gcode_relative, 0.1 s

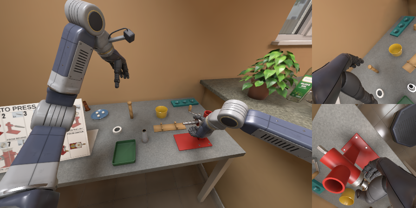R 546 -153 152, 87 36 -35, -32 -14 -94, 42, tips 15 19 124, 21 77 125, 3 75 126, -12 74 121, -28 75 109. L 562 210 363, 0 0 -100, -100 0 0, 96, tips 15 12 123, 21 -106 124, 4 -106 125, -13 -107 122, -28 -104 102. Base. Camera 123 9 528, 84 9 -54, 11 -99 0

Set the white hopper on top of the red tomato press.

T1 G91 G1 X-1.2 Y-0.5 Z0.5 A0.0 B0.0 C0.0 S42.8
